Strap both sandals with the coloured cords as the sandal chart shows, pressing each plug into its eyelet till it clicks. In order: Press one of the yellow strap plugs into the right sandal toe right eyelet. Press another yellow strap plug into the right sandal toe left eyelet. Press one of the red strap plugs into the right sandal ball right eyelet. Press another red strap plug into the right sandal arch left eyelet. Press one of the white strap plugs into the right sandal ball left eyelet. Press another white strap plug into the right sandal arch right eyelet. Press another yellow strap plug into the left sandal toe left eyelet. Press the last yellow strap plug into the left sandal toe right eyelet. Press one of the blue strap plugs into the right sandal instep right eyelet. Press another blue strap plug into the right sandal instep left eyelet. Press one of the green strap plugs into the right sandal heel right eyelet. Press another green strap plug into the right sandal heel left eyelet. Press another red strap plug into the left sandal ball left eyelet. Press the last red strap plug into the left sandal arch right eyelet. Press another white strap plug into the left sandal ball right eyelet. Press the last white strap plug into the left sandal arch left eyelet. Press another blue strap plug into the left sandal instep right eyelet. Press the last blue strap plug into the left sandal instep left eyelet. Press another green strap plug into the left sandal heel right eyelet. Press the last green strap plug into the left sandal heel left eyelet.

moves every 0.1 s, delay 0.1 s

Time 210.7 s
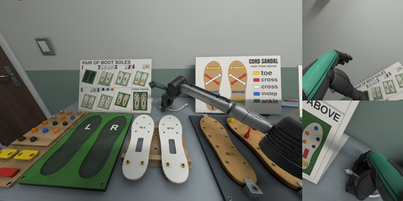C528 R517581376481598501507500600007t518531606i518563608m506543574r490540566l479539560e574543282 L451468316507566575494575434096t515512623i521394624m504394625r487393622l472396602e384512252 E505510

Rt499505500i500495500
hold
Rt500503500i501495500
Ri500495500
Rt500501500i500495500
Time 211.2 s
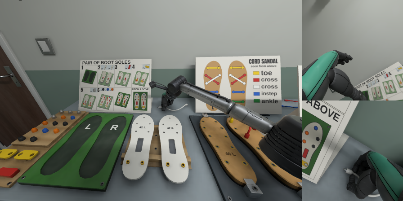C528 R517581376481598501507500600000t517536606i519558608m506543574r490540566l479539560e574543282 L451468316507566575494575434096t515512623i521394624m504394625r487393622l472396602e384512252 E505510

Rt500502500i500495500
Rt500503500i501495500
Ri501495499
Rt500503498i501495498r500500499
Rt501511494i502489493m500500498r500500497l500500498
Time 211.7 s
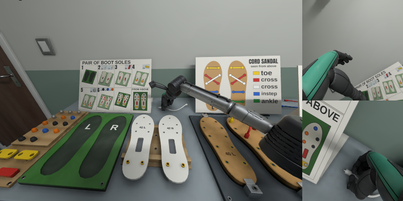C528 R517581376481598501507500600000t518537607i519554609m506543574r490540566l479539560e574543282 L451468316507566575494575434096t515512623i521394624m504394625r487393622l472396602e384512252 E505510

Rt502517489i503484488m500500497
R499500499m500500497r500500497l501500497
R499497499t501512493i502489493m500500497r500500497l501501497
R500494499t500508496i501492496m500500497r500500497
R500491497m500500497r500500497l500500498
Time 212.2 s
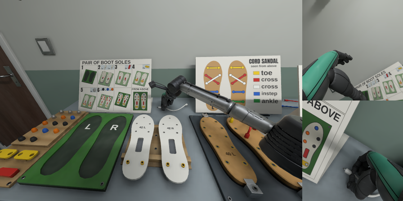C528 R517580376481598501507500600000t518538606i519552607m506543570r490540562l479539556e574543282 L451468316507566575494575434096t515512623i521394624m504394625r487393622l472396602e384512252 E505510

R500490495m500500497r500500497l500500498
R500493496m500500497l500500498
Rm500500497r500501497l500501498
Rm500500497l500501498
hold
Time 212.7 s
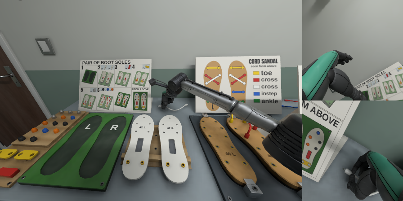C528 R517577375481598501507500600000t518537606i519553608m506543565r490541557l479540552e576542281 L451468316507566575494575434096t515512623i521394624m504394625r487393622l472396602e384512252 E505510

R500497499m500501498r499501499l500501499
R503486499l500501499
R508472500m500501499r500501499e504485499
R512458500m500501499r500502499e504478499
R515449499
R516444499
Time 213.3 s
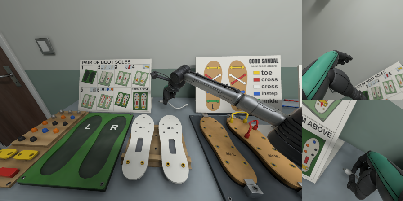C528 R520567375481598501507500600000t518537606i519553608m506544563r490542556l478542551e577537281 L451467316507566575494575434096t515512623i521394624m504394625r487393622l472396602e384512252 E505510

R517444499
R516444498501498499500
R515445496502497498500
R512447492505493495500e501474495
R510451489507489491500e506476491
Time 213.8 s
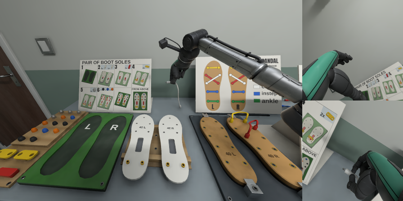C528 R528539374482598502505499600000t518537606i519553608m506545562r490543556l478542551e576525280 L451467316507566575494575434096t515512623i521394624m504394625r487393622l472396602e385512252 E505510

R509455486509487489500
R508458486509487489500
R507460486510487489500
R507460486510487489500
R508460486510486489500
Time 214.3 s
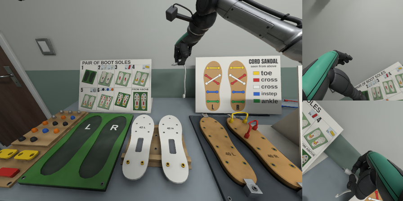C528 R533516368499599515482485597000t518537606i519553608m506545562r490543556l478542551e580515276 L451468316507566575494575434096t515512623i521394624m504394625r487393622l472396602e384512252 E505510

R508460485509486489500
R508461485509487489500
R507461486509487489500e505483489
R507460486510487489500e505483489
R508461486510487489500
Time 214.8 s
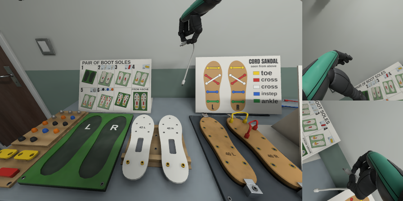C528 R538495361512594533455476586000t518537606i519553608m506545562r490543556l478542551e583507271 L451468316507566575494575434096t515512623i521394624m504394625r487393622l472396602e384512252 E505510

R507463486509487490500i502491495
R507467488508488491500
R506473490506491492500
R505481493505494494500
R502489496503496497500
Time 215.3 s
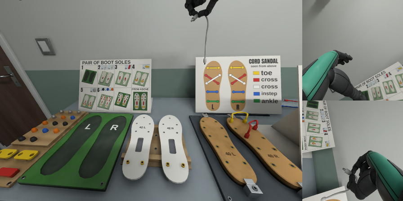C528 R542477355519584550434474570000t518537606i519552608m506545562r490543556l478542551e584501268 L451468316507566575494575434096t515512623i521394624m504394625r487393622l472396602e384512252 E505510

hold
hold
hold
hold
hold
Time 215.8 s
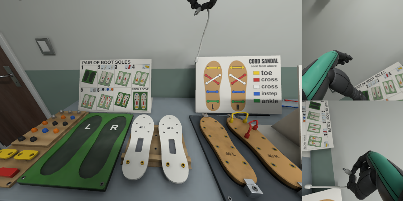C528 R542474354520582553431474567000t518537606i519552608m506545562r490543556l478542551e584501267 L451468316507566575494575434096t515512623i521394624m504394625r487393622l472396602e384512252 E505510

B498500500
B489500500
B475500500
B460500500
B449500500
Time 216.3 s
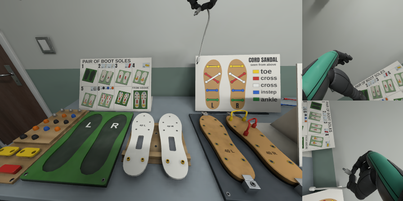C529 R542475355520583552431474567000t518537606i519552608m506545562r490543556l478542551e584500265 L451468316506567574494574433096t515512623i521394624m504394625r487393622l472396602e384512250 E505511

B442499500
B441499500
B444500500
B453500500
R499501502 B465500500
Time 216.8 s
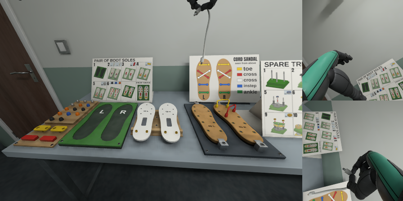C528 R542474354520582553431473567000t518537606i519552608m506545562r490543556l478542551e584501266 L451467316506566575494575434096t515512623i521394624m504394625r487393622l472396602e384512250 E505510

B481500500
hold
hold
hold
hold
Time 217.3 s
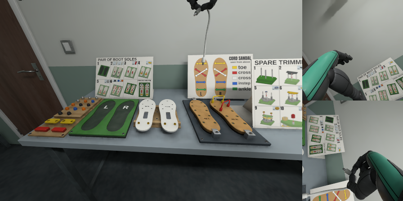C528 R542475354520583553431474567000t518537606i519552608m506545562r490543556l478542551e584501267 L451468316506566575494575434096t515512623i521394624m504394625r487393622l472396602e384512252 E505510

hold
hold
hold
hold
hold
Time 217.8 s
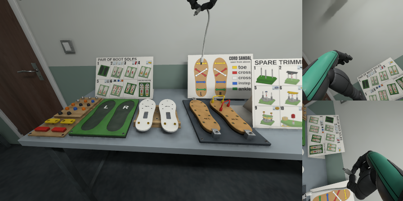C528 R542474354520582553431474567000t518537606i519552608m506545562r490543556l478542551e584501267 L451468316507566575494575434096t515512623i521394624m504394625r487393622l472396602e385512252 E505510

hold
hold
hold
hold
R502508499502497498500
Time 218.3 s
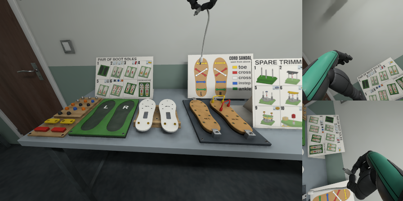C528 R542474354520582553431474567000t518537606i519552608m506545562r490543556l478542551e584501267 L451467316507566575494575434096t515512623i521394624m504394625r487393622l472396602e384512252 E505510

R504517497504494495500
R508526495507491492500
R509530494508489491500
R509533494509487490500t500511494i502490493
R508533495509487490500t501513493i503488492
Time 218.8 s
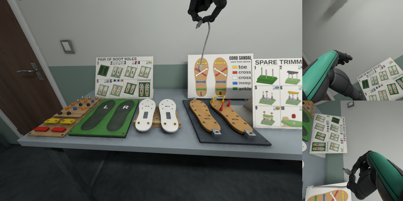C528 R545484353521575562421476556000t518537606i519552608m506545562r490543556l478542551e595510266 L451468316507566575494575434096t515512623i521394624m504394625r487393622l472396602e384512252 E505510

R508533495508487490500t501514492i503486491
R509533494508487490500t501516490i503485489e525524486
R510533494508488490500t501514492i503487491e525523482
R510534494508488490500t501516491i503485490
R509533495509487490500t501512494i503489493
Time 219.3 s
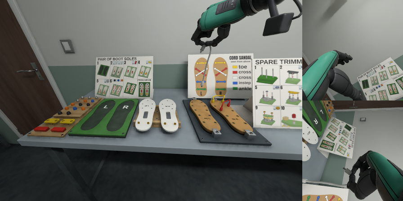C528 R549501351518560578407485533000t518538606i519552608m506545562r490543556l478542551e609524259 L451468316507566575494575434096t515512623i521394624m504394625r487393622l472396602e384512252 E505510

R509534495509487489500t500510495i502490494
R509533496508488490500t501511494i503489493
R510533495508488490500t500509495i502491494
R510534495508487490500
R512536496508488490500t500510495i502490494
